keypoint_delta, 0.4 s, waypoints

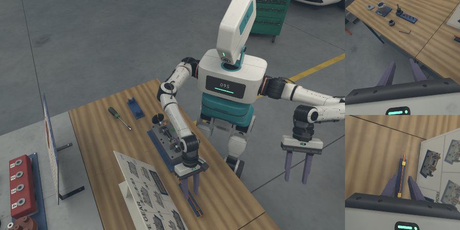R 36 969 417, 1 92 -38, -86 -19 -47, 40. L 440 833 409, -6 82 -57, -96 10 25, 50. Base. Camera 1025, -4 73 68, 100 5 0

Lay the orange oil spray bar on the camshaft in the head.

R498523498 L500500500 B500500500
